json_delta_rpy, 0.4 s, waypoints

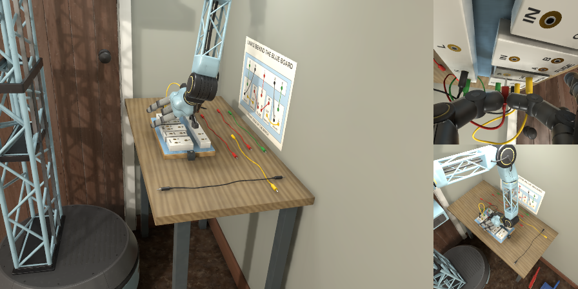R 456 -28 82, -19 75 -63, -96 -27 -4, 3, tips 0 -15 159, 30 94 176, 0 11 160, -30 95 176. Camera 265 -1342 616, 24 86 -44, 97 -23 8

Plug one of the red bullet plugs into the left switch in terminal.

{"arm": {"position": {"x": 0.5, "y": -1.5, "z": -3.8}, "rotation": {"roll": 1.0, "pitch": 0.5, "yaw": -0.3}, "grip": 0.00, "thumb": {"thumb_x": 0.0, "thumb_y": 15.5, "thumb_z": -10.8}, "middle": {"middle_x": 0.0, "middle_y": -23.2, "middle_z": -15.2}, "ring": {"ring_x": 0.0, "ring_y": -0.4, "ring_z": 0.2}}}
